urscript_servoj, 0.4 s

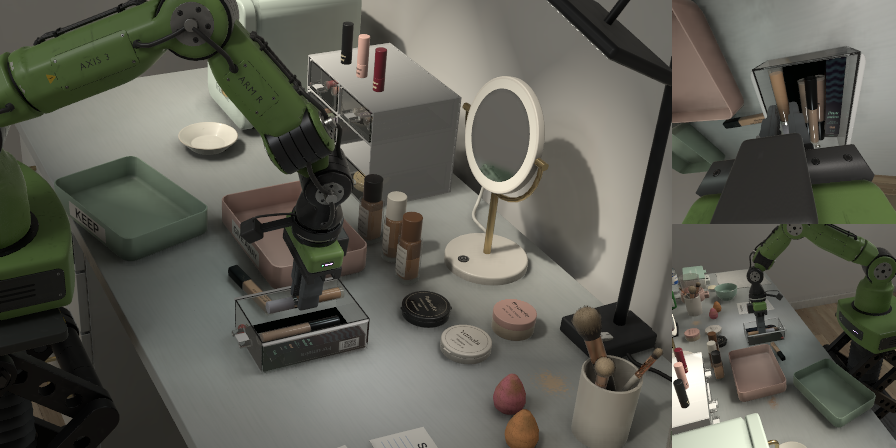R joints 21 58 -15 91 -29 34 -12, 427 -154 57, 1 21 -98, -4 -98 -21, 16. Torso joints 212. Camera -147 -1313 968, 40 75 -52, 90 -44 5
servoj([0.3747, 1.0093, -0.2672, 1.5915, -0.5136, 0.5941, -0.2019])
rq_move(210)
set_torso([0.212])

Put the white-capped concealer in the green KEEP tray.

servoj([0.3828, 0.9250, -0.2674, 1.5967, -0.5280, 0.6754, -0.1860])
rq_move(255)
